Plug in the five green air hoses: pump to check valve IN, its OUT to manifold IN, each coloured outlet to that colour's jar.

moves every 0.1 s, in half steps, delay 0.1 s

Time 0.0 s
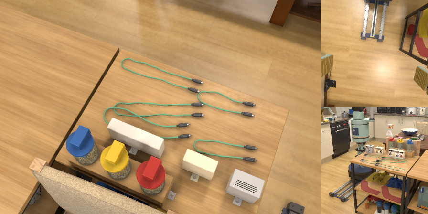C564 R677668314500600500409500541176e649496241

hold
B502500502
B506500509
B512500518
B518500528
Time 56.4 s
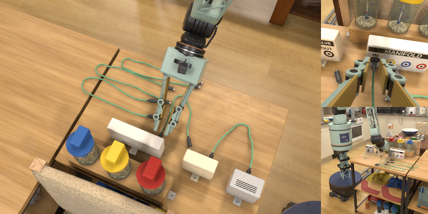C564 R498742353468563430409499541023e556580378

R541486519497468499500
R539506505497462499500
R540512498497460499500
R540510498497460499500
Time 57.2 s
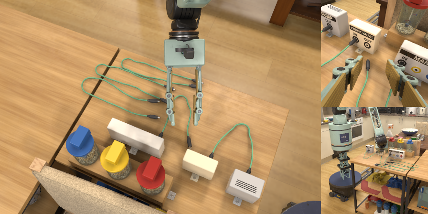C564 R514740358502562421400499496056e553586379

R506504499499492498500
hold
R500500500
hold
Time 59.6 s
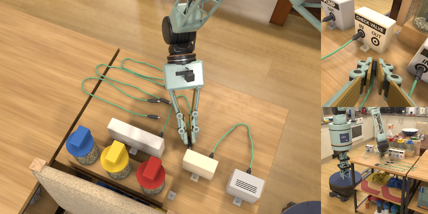C564 R517754347509562422401499488011e546596376

R501478506500504500500
R505460511500510500500
R512458508502520499500
R519476498500528500500
R524486494498532501500
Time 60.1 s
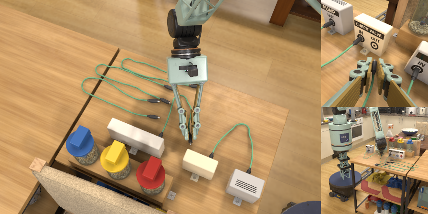C564 R518748349503563422400500495011e550589377

R525488493498534501500
R525488491498536501500
R524492490500534500500
R522498486499532498500
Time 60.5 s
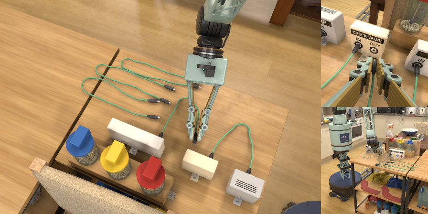C564 R523746347484562423402499520011e560581383

R519502483499528498500
R510508478499520498500
R499512474500510500500
R494510481
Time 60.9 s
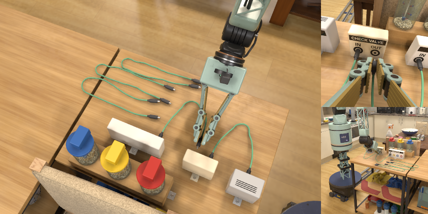C564 R527746344468562428408499540011e567578386

hold
hold
hold
hold
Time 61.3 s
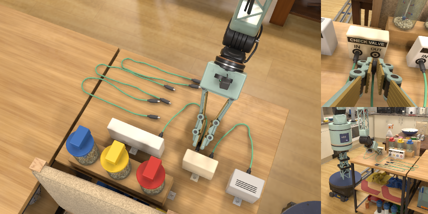C564 R526747341468562429409499541011e565578385

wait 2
R498500496
R496500491497500499500
R496500486
R494500487
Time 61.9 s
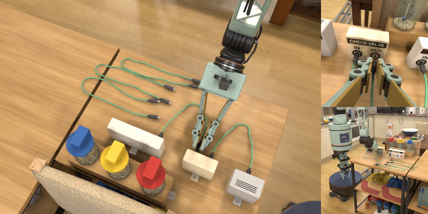C564 R525747340468562428409500541011e565578385

R494500487
R494500487
R494500487
R494500487498500501500
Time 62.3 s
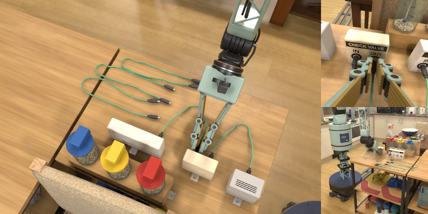C564 R524747338468562428409500541011e563579384

R493502484496500502500
R492504482495500502500
R491504480495500502500
R490504476495500502500
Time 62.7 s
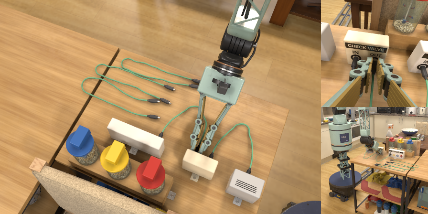C564 R524747337467561428409500541011e563579383

R490506472495500502500
R488506468493500503500
hold
R490504476495500502500
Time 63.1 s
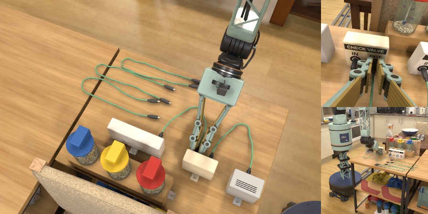C564 R524747336467561428409500541011e562579383

R495502483498500501500
R499500492500500500500
R502500499500500500500
R502500504
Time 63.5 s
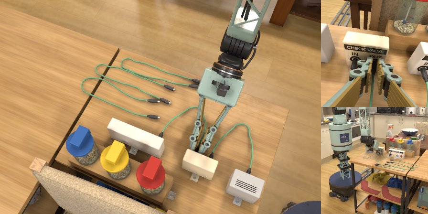C564 R524747336467562429409500541011e562578382

hold
R501500502
hold
hold
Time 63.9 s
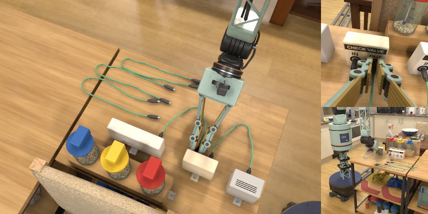C564 R524747336467561428409500541011e562579383

R500500500500500500500 B500500500
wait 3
R500500500500500500511
hold
hold
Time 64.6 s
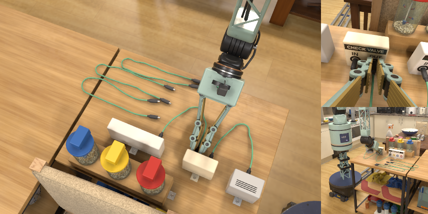C564 R524747336467561428409500542013e562579383

hold
R502492505
R509476520502500499500
R513458536502496499534
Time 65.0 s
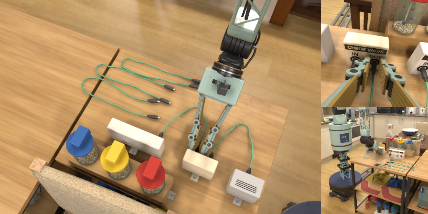C564 R524746336467561428409500542022e563578383

R508450547501486497500
R492458547501476497500
R476480535501468497500
R465496524502462499500
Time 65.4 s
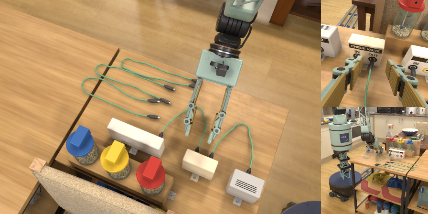C564 R524737346476563426405500531056e566571382

R458504519502460499500
R457504517502460499500
R460506518503462501500
R460506518503462501500
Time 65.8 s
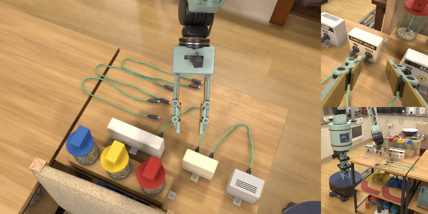C564 R516737350498564423400501503056e556577376

R459506516501460502500
R459506516503460501500
R462506517503462501500
R459504516503462501500
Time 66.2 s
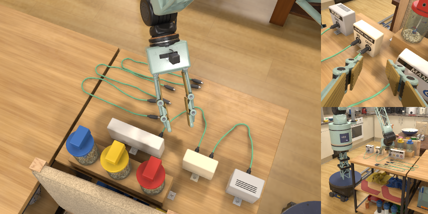C564 R508738354519565426403500475056e544587370

R459506516503460501500
R461506515503460501500
R463504514503462501500
R461506515503462501500
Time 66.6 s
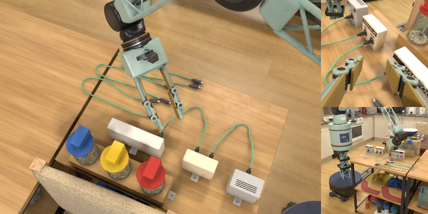C564 R500738358538566435414500449056e534597362

R461506515501460502500
R461506515501460502500
R462506517503460501500
R463506514503460501500
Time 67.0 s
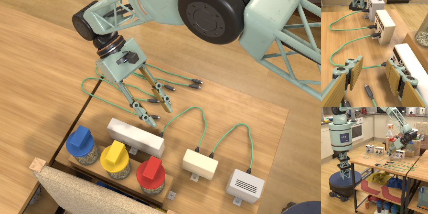C564 R492739362553567448431499428056e525608354

R463506514503460501500
R463506516503458501500
R462504517503458501500
R463506514503460501500
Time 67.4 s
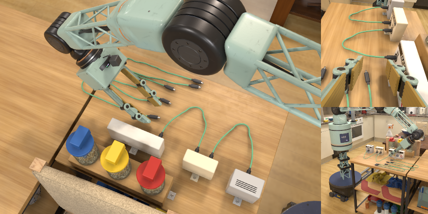C564 R484739365565568466454499411056e517619345

R464506513503460501500
R469506514503464501500
R474504509501472502500
R485502506500482500500
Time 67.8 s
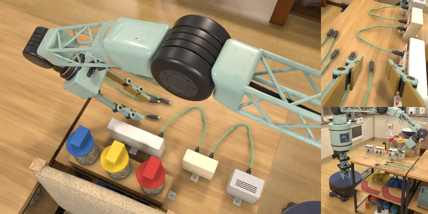C564 R477740368570569484478500403056e512627336

R493502503502490499500
hold
hold
hold
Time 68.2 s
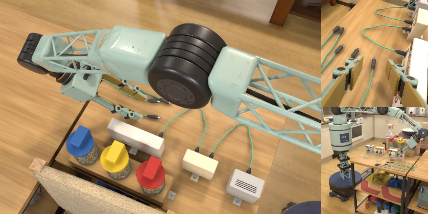C564 R475740369571569488484500401056e511630333

R514522498501502502468
R529544496
R535552495
R531546495498502501500
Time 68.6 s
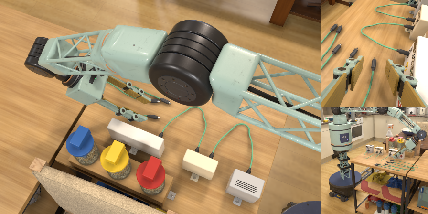C564 R479746369571569488483500401048e511628334

R523534497
R514524498
R507514497501500502500
R506508499
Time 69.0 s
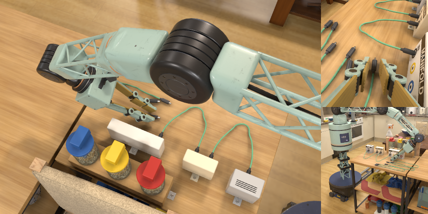C564 R483753368571569487482500402024e512629335

R503506501
R502504499
hold
R500500500
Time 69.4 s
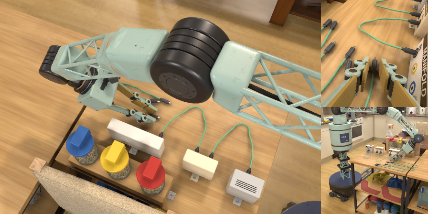C564 R484754368571570487482500402024e512628335

hold
R500500500500500500476
R500500500
hold
hold
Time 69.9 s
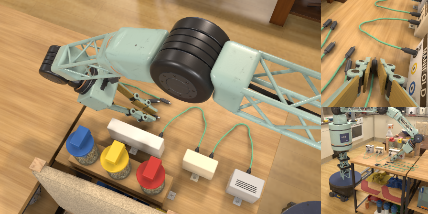C564 R484754368571570487482500402012e512628335

hold
hold
hold
hold
R494478501500506500500
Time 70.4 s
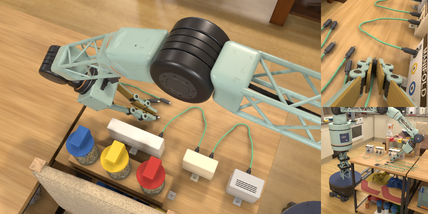C564 R484754368571570487482500402011e512628335

R487460501500512500500
R486464504500524500500
R493484503500534500500
R497498503497542499500
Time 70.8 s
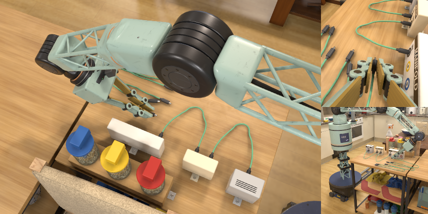C564 R482748368568570480471501404011e513626337

R498498501496542500500
R496498502496542502500
R496496500498542501500
R496496502500542500500
